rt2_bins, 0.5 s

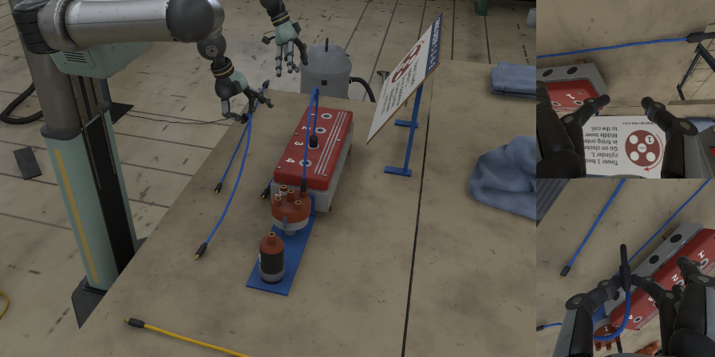R 414 75 978, 30 16 -94, 59 75 32, 8, tips 0 -14 143, 23 77 145, 0 12 145, -23 78 145. L 490 421 1004, 47 -10 -88, 22 98 0, 45, tips 0 32 145, 23 -103 129, 0 -31 146, -23 -102 129. Base. Camera 865 -1123 1682, -25 77 -59, 95 30 -1

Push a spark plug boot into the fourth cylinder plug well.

0 191 119 152 82 87 174 255 128 117 136 128 125 130 128 143 142 128 125 129 128 128 128 128 128 128 164 128 128 128 128 128 128 128 128 128 128 128 128 128 128 128
